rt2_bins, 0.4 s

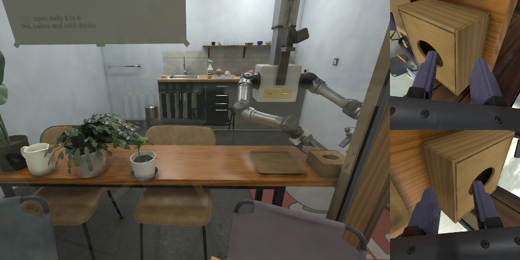R 657 -11 107, 7 67 -74, -17 74 65, 44. L 655 188 106, 7 -67 -74, 18 73 -65, 44. Base. Camera 1614 -584 601, -92 -3 -38, -3 100 -1

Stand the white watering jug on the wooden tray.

0 91 88 146 107 143 88 125 97 133 144 145 129 134 125 128 128 128
